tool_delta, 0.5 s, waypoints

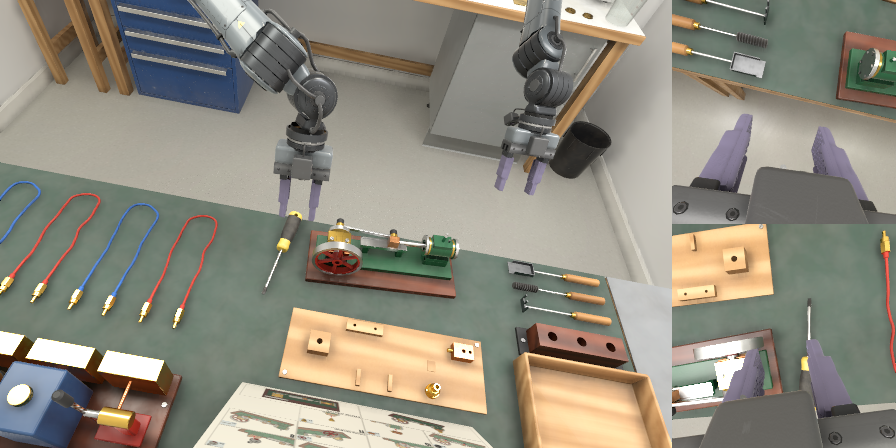R 6 581 470, -3 91 -42, -100 0 7, 42. L 476 603 605, -4 86 -50, -100 0 8, 58. Base. Camera 768, 10 79 60, 99 -13 0

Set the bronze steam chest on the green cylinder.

R500501500500500500500 L500501500 B497551488
